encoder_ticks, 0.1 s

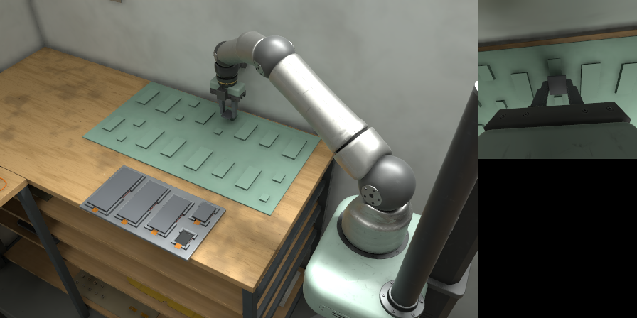R joints 18 62 -21 64 22 58 50, 624 -326 50, 0 0 -100, -100 1 0, 35. Torso joints 590. Base. Camera -19 728 990, 36 -63 -69, -87 -49 -1
2258,2757,1808,2771,2297,2705,2617,35,590,0,0,2048

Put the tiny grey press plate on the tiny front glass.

2200,2689,1808,2904,2297,2646,2634,25,590,0,0,2048
